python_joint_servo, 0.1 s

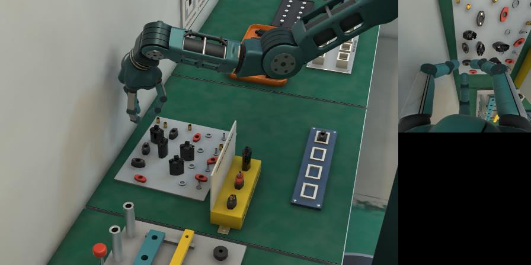R joints -66 49 57 -32 -79 -128, 371 516 131, 2 2 -100, -97 -23 -3, 25, tips 0 -21 152, 18 10 153, -18 10 153. Torso joints 689. Base. Camera -737 895 979, 71 -34 -62, -43 -90 0
arm.servo_j([-1.157, 0.847, 0.995, -0.562, -1.380, -2.234])
arm.gripper.move(0.025)
arm.move_thumb(0.000, -0.021, 0.152)
arm.move_index(0.018, 0.010, 0.153)
arm.move_middle(-0.018, 0.010, 0.153)
torso.move(0.689)
base.move(0.000, 0.000, 0.000)

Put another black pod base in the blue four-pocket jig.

arm.servo_j([-1.140, 0.807, 0.993, -0.491, -1.274, -2.352])
arm.move_thumb(0.000, -0.021, 0.153)
arm.move_index(0.018, 0.011, 0.153)
arm.move_middle(-0.018, 0.011, 0.153)
base.move(0.000, 0.000, 0.001)
